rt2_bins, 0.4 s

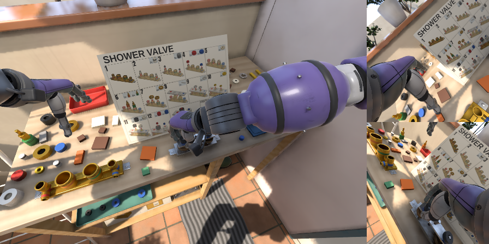R 430 6 69, 0 0 -100, 69 72 0, 29, tips 15 24 125, 23 66 125, 6 68 125, -10 40 66. L 445 286 178, 0 0 -100, -100 0 0, 96, tips 15 12 123, 21 -106 124, 4 -106 125, -13 -107 122. Base. Head 0 52. Camera 173 1 488, 62 0 -78, 0 -100 0

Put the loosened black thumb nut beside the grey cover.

0 132 125 129 128 128 128 172 128 128 128 128 128 128 128 130 128 128 128 128 128 128 128 128 128 128 0 128 128 128 128 128 128 128 128 128 128 128 128 128 128 128 128 128
